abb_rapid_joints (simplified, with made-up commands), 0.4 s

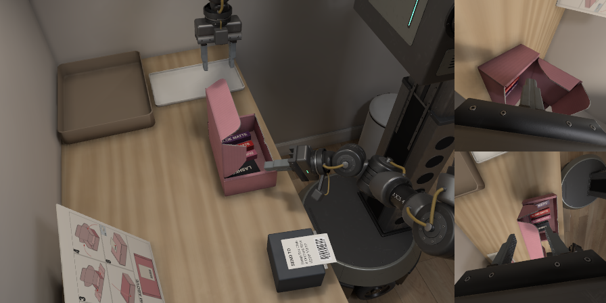R joints 113 14 -117 98 -59 16 86, 543 -90 1098, 6 11 -99, -100 2 -6, 59. L joints 36 44 -103 119 49 -36 -43, 465 136 911, 80 -45 -39, 44 0 90, 0. Torso joints 836. Camera 713 780 1770, -13 -64 -76, -97 24 -3
T_ROB_R: MoveAbsJ [113.1,13.9,-116.6,98.3,-59.0,16.3,86.1], v10, fine, tool0;
T_ROB_R: g_MoveTo 59.2;
T_ROB_L: MoveAbsJ [36.4,43.7,-103.3,119.2,48.8,-36.5,-42.6], v10, fine, tool0;
T_ROB_L: g_MoveTo 0.0;
Set_torso [836.1];

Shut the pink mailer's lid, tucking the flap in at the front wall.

T_ROB_R: MoveAbsJ [110.5,-3.0,-120.1,77.9,-62.4,25.4,82.0], v300, fine, tool0;
T_ROB_R: g_MoveTo 66.2;
T_ROB_L: MoveAbsJ [36.2,43.6,-103.3,119.1,49.0,-36.4,-42.9], v10, fine, tool0;
T_ROB_L: g_MoveTo 0.3;
Set_torso [837.8];
